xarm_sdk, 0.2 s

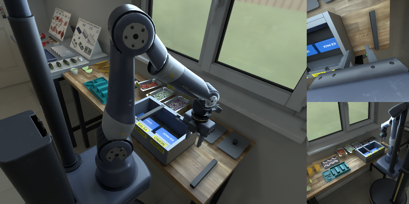R 347 -135 1003, 0 1 -100, 1 -100 -1, 46. Base. Camera -154 -382 1565, 58 57 -59, 73 -68 6
arm.set_servo_cartesian([347.3, -134.8, 1003.2, -179.7, 0.2, 0.8])
arm.set_gripper_position(355)
base.move(0.0, 0.0, 0.0)

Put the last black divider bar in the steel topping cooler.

arm.set_servo_cartesian([345.7, -190.7, 996.0, -180.4, 0.4, 1.3])
base.move(0.0, -0.2, 0.0)
